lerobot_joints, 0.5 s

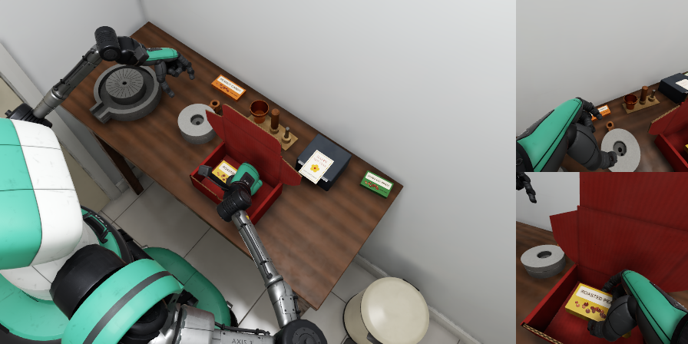R joints 56 58 -76 126 32 -51 86, 440 -63 886, 0 45 -89, 100 2 1, 34, tips 16 12 124, 15 78 126, 7 45 62, -10 43 56, -22 42 51. L joints 34 42 -13 113 55 -81 39, 525 191 1020, -1 -43 -90, -100 1 0, 42, tips 15 -8 124, 15 -86 125, 6 -44 74, -10 -40 66, -21 -39 59. Torso joints 276. Base. Camera 121 -411 1882, 34 28 -90, 63 -78 0
{"right_j1.pos": 56.2, "right_j2.pos": 58.1, "right_j3.pos": -75.7, "right_j4.pos": 125.8, "right_j5.pos": 31.6, "right_j6.pos": -50.9, "right_j7.pos": 86.2, "right_grip.pos": 35, "right_thumb_x.pos": 15.7, "right_thumb_y.pos": 12.5, "right_thumb_z.pos": 124.5, "right_index_x.pos": 15.5, "right_index_y.pos": 77.8, "right_index_z.pos": 125.5, "right_middle_x.pos": 6.6, "right_middle_y.pos": 44.8, "right_middle_z.pos": 62.4, "right_ring_x.pos": -10.0, "right_ring_y.pos": 43.1, "right_ring_z.pos": 55.7, "right_little_x.pos": -21.8, "right_little_y.pos": 41.6, "right_little_z.pos": 51.1, "left_j1.pos": 34.4, "left_j2.pos": 41.7, "left_j3.pos": -13.3, "left_j4.pos": 113.5, "left_j5.pos": 55.1, "left_j6.pos": -81.3, "left_j7.pos": 38.9, "left_grip.pos": 44, "left_thumb_x.pos": 14.7, "left_thumb_y.pos": -7.5, "left_thumb_z.pos": 124.5, "left_index_x.pos": 14.9, "left_index_y.pos": -86.1, "left_index_z.pos": 125.3, "left_middle_x.pos": 6.3, "left_middle_y.pos": -43.6, "left_middle_z.pos": 74.4, "left_ring_x.pos": -10.0, "left_ring_y.pos": -40.1, "left_ring_z.pos": 65.8, "left_little_x.pos": -21.5, "left_little_y.pos": -39.1, "left_little_z.pos": 59.5, "t1.pos": 276.0, "forward.pos": 0.0, "left.pos": 0.0, "turn_left.pos": 0.0}

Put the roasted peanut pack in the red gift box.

{"right_j1.pos": 52.3, "right_j2.pos": 56.2, "right_j3.pos": -78.8, "right_j4.pos": 120.6, "right_j5.pos": 24.3, "right_j6.pos": -45.7, "right_j7.pos": 88.8, "right_grip.pos": 20, "right_thumb_x.pos": 17.7, "right_thumb_y.pos": 26.5, "right_thumb_z.pos": 123.5, "right_index_x.pos": 16.5, "right_index_y.pos": 63.8, "right_index_z.pos": 123.5, "right_middle_x.pos": 6.6, "right_middle_y.pos": 44.8, "right_middle_z.pos": 62.3, "right_ring_x.pos": -10.2, "right_ring_y.pos": 43.4, "right_ring_z.pos": 55.5, "right_little_x.pos": -21.2, "right_little_y.pos": 40.8, "right_little_z.pos": 51.2, "left_j1.pos": 34.4, "left_j2.pos": 41.7, "left_j3.pos": -13.2, "left_j4.pos": 113.5, "left_j5.pos": 55.1, "left_j6.pos": -81.3, "left_j7.pos": 38.9, "left_grip.pos": 44, "left_thumb_x.pos": 14.6, "left_thumb_y.pos": -7.6, "left_thumb_z.pos": 124.8, "left_index_x.pos": 14.6, "left_index_y.pos": -86.5, "left_index_z.pos": 125.6, "left_middle_x.pos": 6.3, "left_middle_y.pos": -43.6, "left_middle_z.pos": 74.7, "left_ring_x.pos": -10.1, "left_ring_y.pos": -40.3, "left_ring_z.pos": 65.3, "left_little_x.pos": -21.0, "left_little_y.pos": -39.1, "left_little_z.pos": 58.9, "t1.pos": 276.0, "forward.pos": 0.0, "left.pos": 0.1, "turn_left.pos": 0.0}
